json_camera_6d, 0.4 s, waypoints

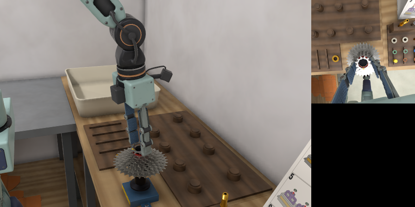R -41 95 764, 7 88 47, 53 36 -76, 51. Base. Camera 574, 3 -91 -41
{"arm": {"position": [-0.041, 0.095, 0.764], "rotation": [0.843, -0.301, 0.445, 0.533, 0.364, -0.764], "gripper": 0.051}, "base": [0.000, 0.000, 0.000]}

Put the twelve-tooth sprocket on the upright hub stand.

{"arm": {"position": [-0.037, 0.099, 0.768], "rotation": [0.843, -0.301, 0.445, 0.533, 0.364, -0.764], "gripper": 0.046}, "base": [0.000, 0.000, 0.000]}
